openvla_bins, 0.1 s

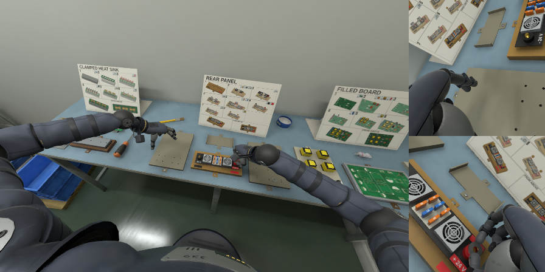R 154 123 655, -10 69 71, -17 -72 67, 7, tips 17 31 107, 18 61 108, 7 45 64, -10 42 58, -22 41 52. L -202 31 679, 0 65 76, -82 43 -37, 96, tips 15 12 123, 23 -106 124, 6 -106 125, -10 -40 66, -22 -39 59. Base. Camera 1426, 0 -66 -76

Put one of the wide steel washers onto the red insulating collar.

128 129 129 128 127 129 0 128 128 128 128 128 128 128 128 128 128 128 128 128 128 128 128 128 128 128 128 128 255 128 128 128 128 128 128 128 128 128 128 128 128 128 128 128 128 128 128
